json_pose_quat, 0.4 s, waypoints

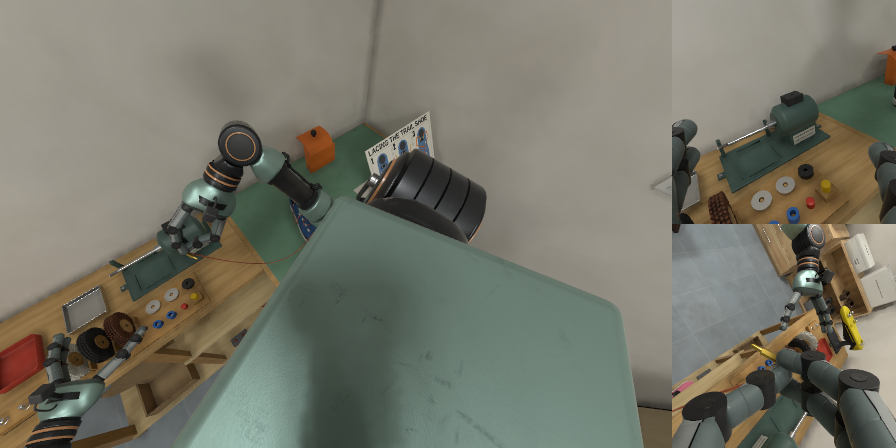R 446 -109 1245, 23 75 -62, 60 39 70, 0, tips 0 -3 143, 12 3 145, -12 2 145. L 588 133 1075, 62 -76 -19, -78 -59 -20, 126, tips 0 75 145, 12 -74 147, -12 -74 147. Base. Head -62 57. Camera 84 -64 1649, 25 -48 -84, -89 -46 0
{"right": {"position": [0.446, -0.109, 1.245], "rotation": [0.039, -0.340, -0.833, -0.434], "gripper": 0.000, "thumb": [0.000, -0.003, 0.143], "index": [0.012, 0.003, 0.145], "middle": [-0.012, 0.002, 0.145]}, "left": {"position": [0.588, 0.133, 1.075], "rotation": [0.211, 0.659, -0.403, 0.599], "gripper": 0.126, "thumb": [0.000, 0.075, 0.145], "index": [0.012, -0.074, 0.147], "middle": [-0.012, -0.074, 0.147]}, "base": [0.000, 0.000, 0.000], "head": [-1.090, 0.998]}

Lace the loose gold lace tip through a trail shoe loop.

{"right": {"position": [0.447, -0.107, 1.245], "rotation": [0.039, -0.340, -0.834, -0.433], "thumb": [0.000, 0.013, 0.134], "index": [0.012, -0.011, 0.138], "middle": [-0.012, -0.011, 0.138]}, "left": {"position": [0.589, 0.134, 1.075], "rotation": [0.212, 0.658, -0.403, 0.599]}, "head": [-1.087, 0.999]}
